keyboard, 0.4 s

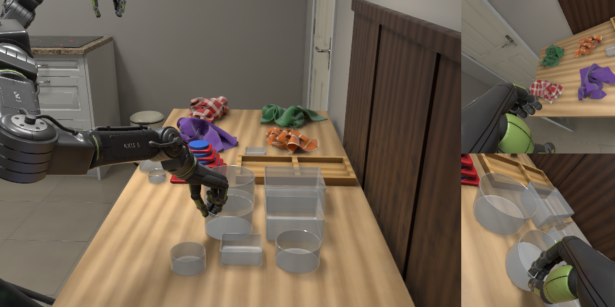R -53 526 977, 3 100 2, 85 -4 53, 0, tips 15 39 124, 23 53 125, 6 53 125, -10 40 60, -20 39 54. L -407 145 1656, 0 100 0, -89 0 -45, 55, tips 15 -12 124, 21 -82 126, 4 -82 125, -12 -83 122, -27 -84 109. Base. Camera 591, 0 37 93, 100 0 0

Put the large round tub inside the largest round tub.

R> a1 r29 s2 i2 l3 middle 0 0 -1 ring 0 0 -2 little -1 0 -1 L> a1
